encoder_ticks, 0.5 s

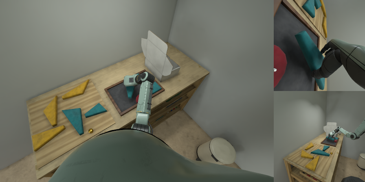R joints 24 23 81 42 -79 -109, 711 -133 86, 55 -16 -82, 28 96 0, 53, tips 20 7 149, 20 105 150, 8 54 76, -14 52 68. Torso joints 747. Base. Camera 100 -20 857, 56 -15 -82, -27 -96 0
2324,2308,2968,2531,1155,806,53,20,7,149,20,105,150,8,54,76,-14,52,68,747,0,0,2048

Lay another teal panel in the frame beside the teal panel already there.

2390,2486,2657,2589,1142,603,38,20,22,148,21,91,150,8,54,76,-14,52,68,747,0,0,2048
